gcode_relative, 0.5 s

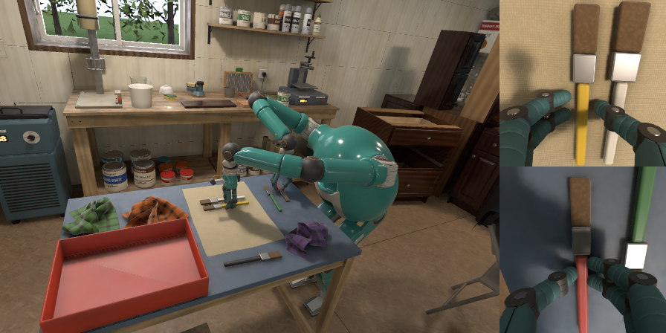R 350 -64 18, 1 -1 -100, 99 -11 1, 9, tips 0 -14 146, 12 13 147, -12 12 147. L 635 -19 19, -1 0 -100, -7 -100 0, 26, tips 0 22 145, 12 -21 146, -12 -21 147. Base. Camera 1026 844 689, -43 -78 -46, -90 43 11

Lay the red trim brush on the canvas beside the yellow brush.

T1 G91 G1 X7.0 Y-1.4 Z58.5 A0.1 B0.0 C1.3 S0.0
T2 G91 G1 X1.8 Y19.8 Z51.9 A0.0 B0.0 C0.0 S34.1
T2 M100 (thumb) 0.0 4.1 0.0
T2 M100 (index) 0.0 -3.2 0.1
T2 M100 (middle) 0.0 -3.9 0.1
